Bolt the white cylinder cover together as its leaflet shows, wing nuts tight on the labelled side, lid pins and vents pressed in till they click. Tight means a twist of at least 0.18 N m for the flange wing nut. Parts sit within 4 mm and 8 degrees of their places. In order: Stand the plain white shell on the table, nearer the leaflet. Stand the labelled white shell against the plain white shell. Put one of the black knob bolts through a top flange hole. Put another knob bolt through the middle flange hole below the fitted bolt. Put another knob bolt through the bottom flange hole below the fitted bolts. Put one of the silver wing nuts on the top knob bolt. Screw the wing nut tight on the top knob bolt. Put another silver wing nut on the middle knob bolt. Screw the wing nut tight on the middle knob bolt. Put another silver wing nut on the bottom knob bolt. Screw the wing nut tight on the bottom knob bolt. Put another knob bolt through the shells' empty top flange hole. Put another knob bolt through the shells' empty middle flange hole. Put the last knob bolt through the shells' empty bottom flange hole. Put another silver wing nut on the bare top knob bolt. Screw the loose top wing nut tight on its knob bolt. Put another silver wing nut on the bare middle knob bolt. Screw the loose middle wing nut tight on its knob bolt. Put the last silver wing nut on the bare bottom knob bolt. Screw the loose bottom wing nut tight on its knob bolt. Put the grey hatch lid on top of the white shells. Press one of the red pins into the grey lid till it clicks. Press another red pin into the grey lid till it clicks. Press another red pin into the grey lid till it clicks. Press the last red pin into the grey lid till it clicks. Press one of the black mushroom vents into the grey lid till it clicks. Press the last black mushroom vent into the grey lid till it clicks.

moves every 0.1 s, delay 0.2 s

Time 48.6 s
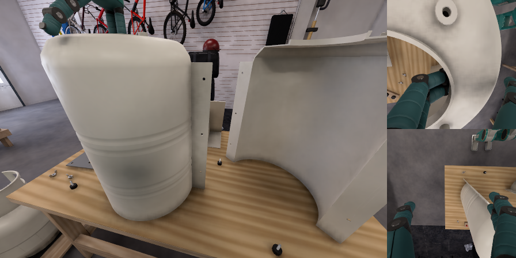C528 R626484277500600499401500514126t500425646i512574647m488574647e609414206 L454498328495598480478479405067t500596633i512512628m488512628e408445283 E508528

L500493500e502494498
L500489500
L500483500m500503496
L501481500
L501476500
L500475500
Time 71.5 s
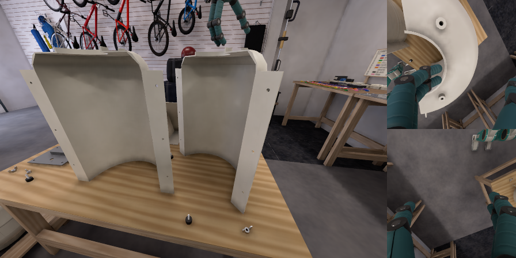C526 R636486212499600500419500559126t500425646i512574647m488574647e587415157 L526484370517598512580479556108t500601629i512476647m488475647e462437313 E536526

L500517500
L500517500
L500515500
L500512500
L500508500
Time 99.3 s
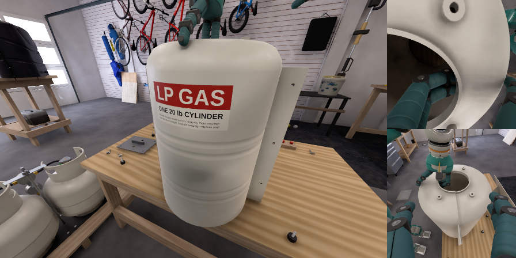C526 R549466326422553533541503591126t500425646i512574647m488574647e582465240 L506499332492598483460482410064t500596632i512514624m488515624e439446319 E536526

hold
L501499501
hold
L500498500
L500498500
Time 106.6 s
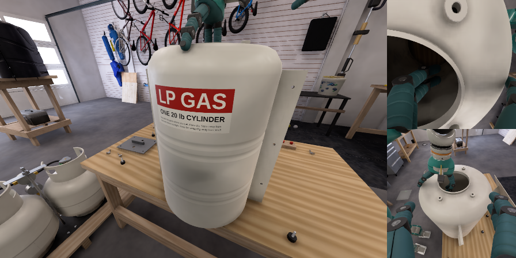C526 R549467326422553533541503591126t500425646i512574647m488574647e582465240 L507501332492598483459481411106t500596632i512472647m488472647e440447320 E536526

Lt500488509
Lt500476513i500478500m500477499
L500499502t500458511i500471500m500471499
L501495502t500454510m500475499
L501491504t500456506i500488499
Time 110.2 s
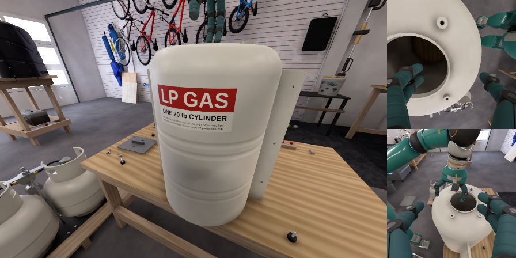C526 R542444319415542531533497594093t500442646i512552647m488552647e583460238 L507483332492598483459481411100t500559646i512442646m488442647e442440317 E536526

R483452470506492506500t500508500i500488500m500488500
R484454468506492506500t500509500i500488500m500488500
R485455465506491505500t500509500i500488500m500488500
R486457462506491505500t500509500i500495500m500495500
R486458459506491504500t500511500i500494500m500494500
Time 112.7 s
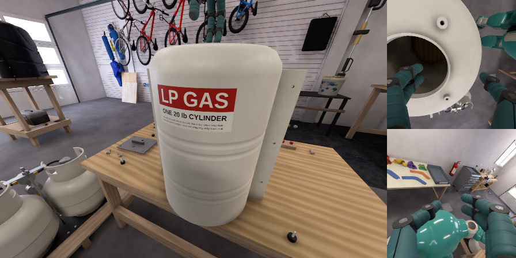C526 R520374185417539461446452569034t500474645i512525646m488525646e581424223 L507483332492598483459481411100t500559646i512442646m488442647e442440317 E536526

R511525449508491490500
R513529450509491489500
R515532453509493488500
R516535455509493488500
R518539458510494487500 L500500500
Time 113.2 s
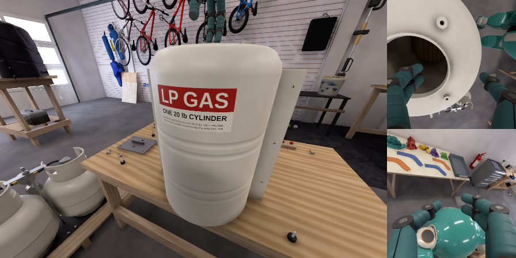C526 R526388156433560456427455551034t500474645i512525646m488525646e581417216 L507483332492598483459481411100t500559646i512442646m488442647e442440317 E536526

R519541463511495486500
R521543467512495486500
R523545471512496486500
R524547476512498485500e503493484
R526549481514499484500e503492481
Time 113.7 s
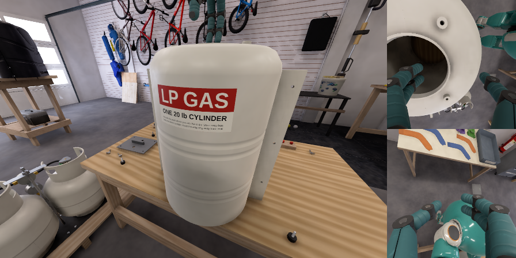C526 R537410134455582466412466534034t500474645i512525646m488525646e580410208 L507483332492598483459481411100t500559646i512442646m488442647e442440317 E536526

R528550487515500484500e503493481
R529551492516501484500e504495483
R529549498516503485500
R530549504518504485500
R531548510519505485500
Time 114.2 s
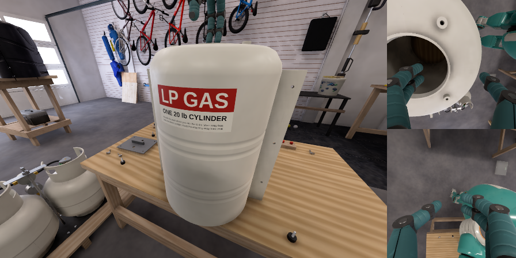C526 R552438125481598490405484527034t500474645i512525646m488525646e583407198 L507483332492598483459481411100t500559646i512442646m488442647e442440317 E536526

R531546515520507486500
R528539518519507488500
R524532518517506490500
R517522514512505493500
R510513510508503495500
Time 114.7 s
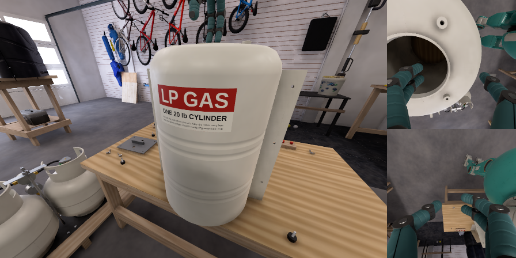C526 R570463132507596527406498534034t500474645i512525646m488525646e585405189 L507483332492598483459481411100t500559646i512442646m488442647e442440317 E536526

R504506505
R501502502501501499500
R500500500
hold
hold
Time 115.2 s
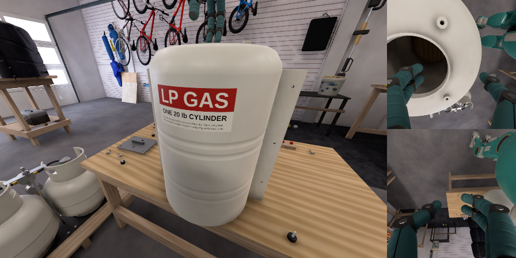C526 R575470137517591539408500539034t500474645i512525646m488525646e585405185 L507483332492598483459481411100t500559646i512442646m488442647e442440317 E536526

hold
R500499500
hold
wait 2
R501505503502499501500e505504498 L496498495502500498500
R503510507504498502500 L490494488504500497500
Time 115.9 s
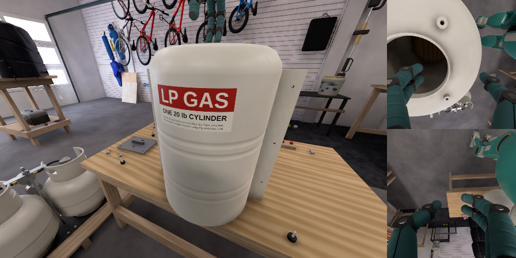C526 R575469137517591539408500539034t500474645i512525646m488525646e585405185 L507483332492598483459481411100t500559646i512442646m488442647e442440317 E536526

R507519513508498503500 L483489477507499494500e464489493
R510527519512497503500 L477485468510499491500e452487489
R512535524516495504500 L470481460512499489500e443488484
R515540528518494505500 L467480455513499488500e442490479
R516542530519494506500 L466478453514499487500
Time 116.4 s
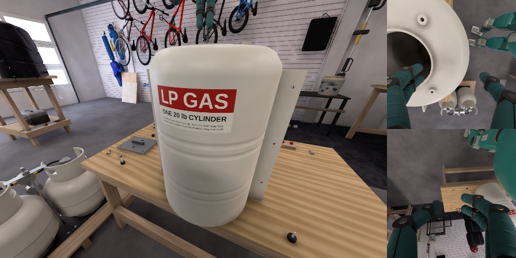C526 R578480145510584553407490534034t500474645i512525646m488525646e588407183 L499478321504600496459498409100t500559646i512442646m488442647e427436314 E536526

R516543530519494506500 L466478454514499487500
R516543531519494505500 L469482459512499489500
R516542531518495505500 L474484465511499490500
R514537527515496505500 L482489475507499493500
R511530522513496504500 L489493485504499496500
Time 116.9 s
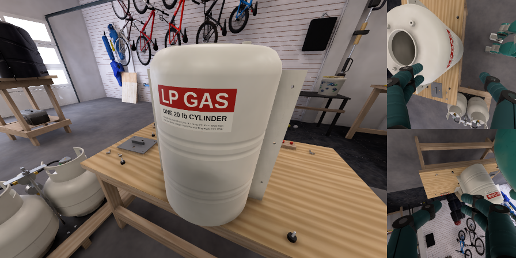C526 R587502162493559580406469515034t500474645i512525646m488525646e596414170 L482466297526594522464531412100t500559646i512442646m488442647e398433301 E536526

R508521516509497502500 L495496493
R505513510505499501500
R502506505502500501500
hold
hold
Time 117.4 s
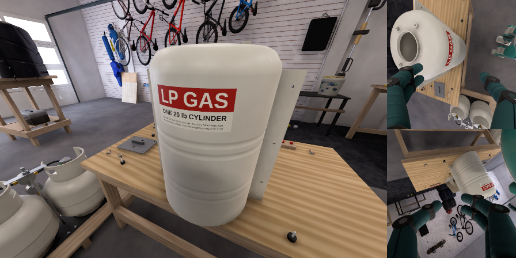C526 R591515172485542589408462503034t500474645i512525646m488525646e601424155 L478463291531591528467538414100t500559646i512442646m488442647e391434296 E536526

hold
hold
hold
L500499500
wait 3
R500502500 L501502501
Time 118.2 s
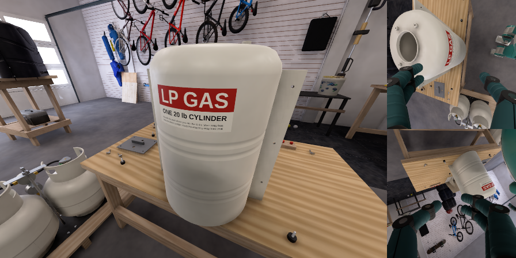C526 R591515172485543589408462503034t500474645i512525646m488525646e601424155 L478463291531591528467538414100t500559646i512442646m488442647e391434296 E536526

R500505500499500500500e504506503 L501506502e502506504
R500509500e508512509 L502511502499500501500e506512510
R500513501499500501500e513520514 L502515503e508518514
R501516500e516526516 L501517502499500501500e509524516
R500518500e516530516 L500518500e509527516
R499523500500500500500e516536516 L500523499e510531516
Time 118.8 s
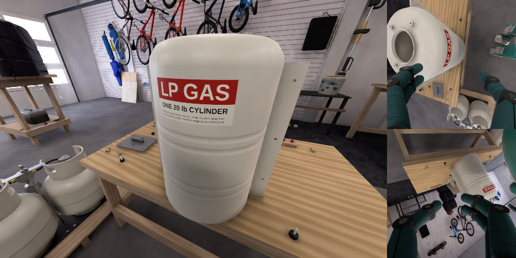C526 R591514172485544588408461504034t500474645i512525646m488525646e605425158 L479464293530591527466537413100t500559646i512442646m488442647e394434300 E536526

R500525499e515538513 L499525500e509532515
R500525500e512536508 L499525500e507530512
R500523500e510533508 L500523499e508528511
R500521499e509532509 L500521499e510528512
R500522500e509533508 L499521499e510529512
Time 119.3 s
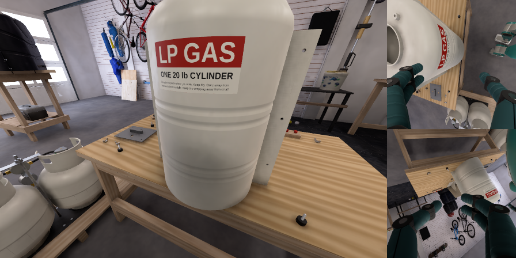C526 R592512173485544588408461504034t500474645i512525646m488525646e613428166 L479461294530592526466536413100t500559646i512442646m488442647e399435309 E536526

R500522500501500500500e508532507 L499521500500500500500e510528512
R500519500e507529506 L500519500e511526512
R499519500e505527505 L500519499e510524510
R500521500e505527504 L500521500501500500500e509525510
R500520500e505527504 L500520500e510525510
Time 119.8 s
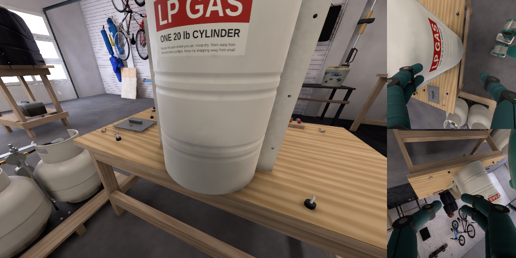C526 R593509174485544589408461504034t500474645i512525646m488525646e619430172 L480458295530592526466536413100t500559646i512442646m488442647e405435317 E536526

R500520500e504526504 L500520500500500500500e510524510
R500521500e504526502 L500521500e509524509
R500520500e504524501 L500520500e509523509
R500519500500500499500e503522501 L500519500e509521508
R500519500e503522501 L500518500e508521508
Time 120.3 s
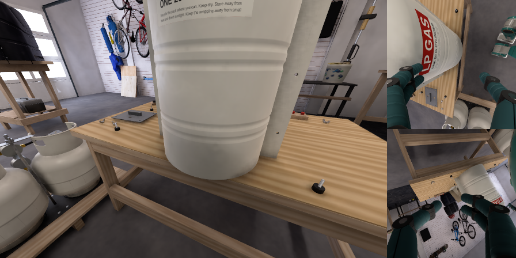C526 R594508176485544589408461504034t500474645i512525646m488525646e622432176 L481457296531591527466537413100t500559646i512442646m488442647e411436323 E536526

R500519500e503522502 L500518500e509521508
R500519500e503523501 L500519500e510522508
R500520500e503524501 L500521500e510523509
R500521500e503524501 L500521500e511522509
R500522500501500500500e503524500 L500522500e511523509
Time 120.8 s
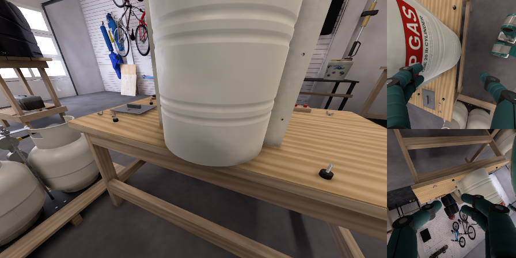C526 R594508176485544589408462504034t500474645i512525646m488525646e624434177 L481456297531591527466537413100t500559646i512442646m488442647e417437328 E536526

R500522501e503525500 L500523500e512524510
R500521500e504524502 L500521500501500500500e513522510
R500521500e504524502 L500521501e513522509
R500521500e504525502 L500521500500500500500e513522509
R500520500e504524503 L500520500e511520508
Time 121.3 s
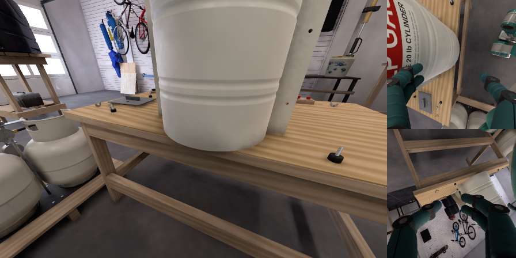C526 R595508177485543589408462503034t500474645i512525646m488525646e626437178 L482457297531591527466537414100t500559646i512442646m488442647e423438333 E536526

R500519500e503523502 L501519500e508518506
R500518500e504524503 L500518500e506517504
R500516500e504524505 L499515500500500500500e506515504
R500512500e504520505 L500511500e506512503
R500508500e502513503 L500508499e504507502
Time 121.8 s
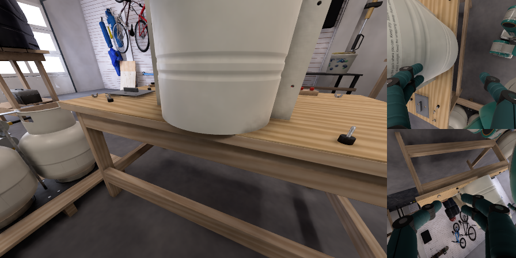C526 R595508177485543589408462503034t500474645i512525646m488525646e628439179 L482457297531591528466538414100t500559646i512442646m488442647e428438337 E536526

Le500503500
hold
hold
L500501500
B500499502
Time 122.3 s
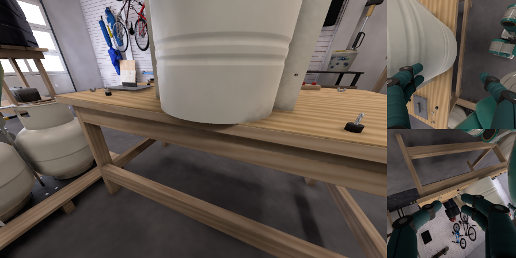C526 R594506177485543589408462503034t500474645i512525646m488525646e630440181 L481455296531591528466538414100t500559646i512442646m488442647e430436337 E536526

B501497508
B501493517
B502490525
B502487531
B503485538
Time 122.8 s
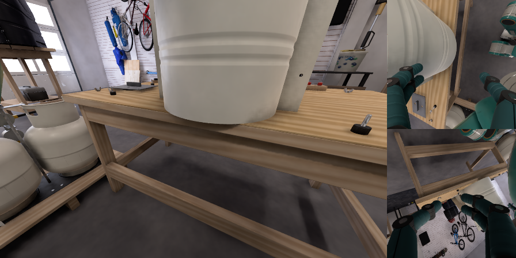C526 R594506177486543589408462503034t500474645i512525646m488525646e629440180 L481455296531591528466538414100t500559646i512442646m488442647e430436338 E536526

B504482545
B504480552
B505477558
B505475562
B506473568
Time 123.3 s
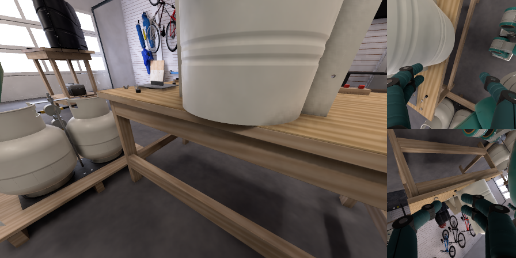C526 R594506177485543589408462503034t500474645i512525646m488525646e628440178 L481455296531591528466538414100t500559646i512442646m488442647e431436339 E536526

B506472572
B507471575
B507470578
B507469580
L500500500 B508468581
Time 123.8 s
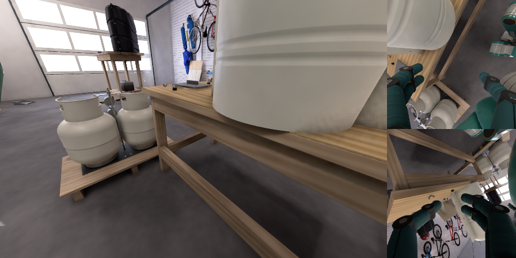C526 R594506177485543589408462503034t500474645i512525646m488525646e627440177 L481455296531591528466538414100t500559646i512442646m488442647e432436340 E536526

B508468582
L501500501500500500500 B507468581
B507468581
B507469578
R500500500 B507470578
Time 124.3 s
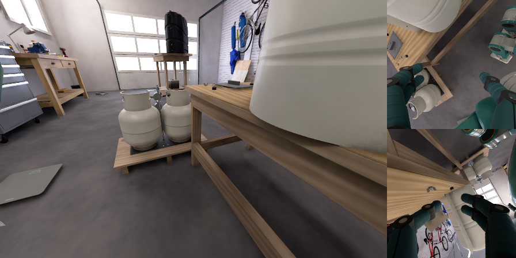C526 R595506177485543589408462503034t500474645i512525646m488525646e627440178 L481455296531591528466538414100t500559646i512442646m488442647e432436340 E536526

B507472574
B506473569
B506474565
B505476561
B504479555
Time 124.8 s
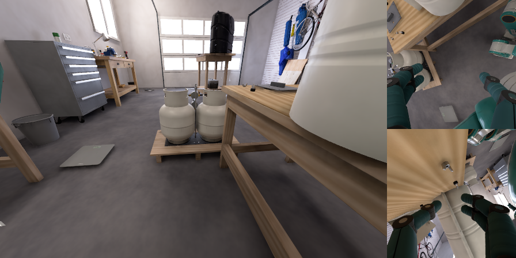C526 R594506177485543589408462503034t500474645i512525646m488525646e627440178 L481455297531591528466538414100t500559646i512442646m488442647e431436340 E536526

B504481550
B503483542
B503485535
B502488529
B501492521
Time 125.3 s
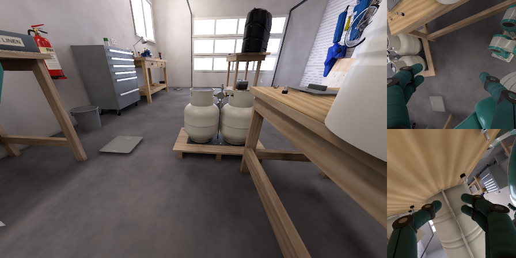C526 R594506177485543589408462503034t500474645i512525646m488525646e628440179 L481455297531591528466538414100t500559646i512442646m488442647e430436339 E536526

B501495513
hold
hold
hold
hold
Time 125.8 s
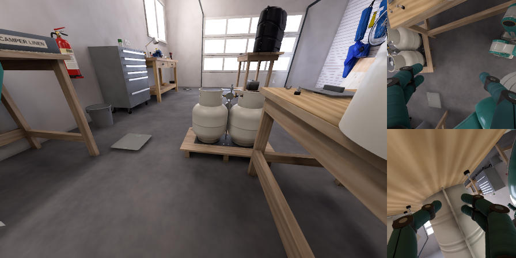C526 R594506177485543589408462503034t500474645i512525646m488525646e629440181 L481455297531591528466538414100t500559646i512442646m488442647e429436337 E536526

hold
E499500
E487499
E462498
E430497
E399496
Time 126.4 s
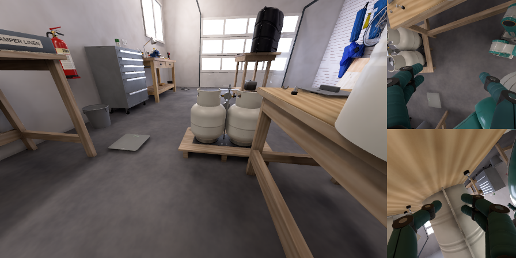C526 R596506179483543589408462501034t500474645i512525646m488525646e631440185 L479455296530591529469538413100t500559646i512442646m488442647e426436335 E534526

E373495
E357494
E353493
E359494
E378495
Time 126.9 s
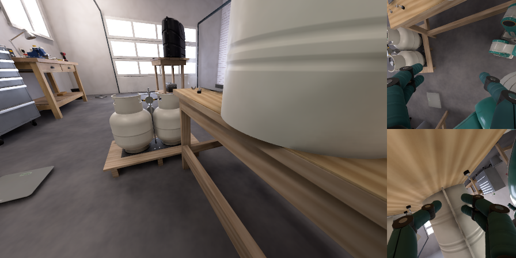C524 R604507242435543563424462448034t500474645i512525646m488525646e630441266 L442455271508591541524538411100t500559646i512442646m488442647e376437272 E499524

E405496
E439497
hold
hold
hold
